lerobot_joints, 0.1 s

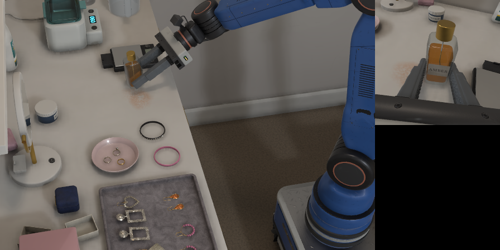R joints 39 2 123 82 45 -110, 880 -326 794, 85 20 -48, 21 -98 -3, 43. Camera 1044 1028 1943, -17 -69 -70, -98 21 2
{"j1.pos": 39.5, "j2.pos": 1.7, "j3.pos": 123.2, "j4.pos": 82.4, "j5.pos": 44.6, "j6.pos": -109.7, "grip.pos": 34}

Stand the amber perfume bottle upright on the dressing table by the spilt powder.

{"j1.pos": 40.3, "j2.pos": 2.4, "j3.pos": 124.5, "j4.pos": 87.6, "j5.pos": 47.1, "j6.pos": -117.5, "grip.pos": 26}
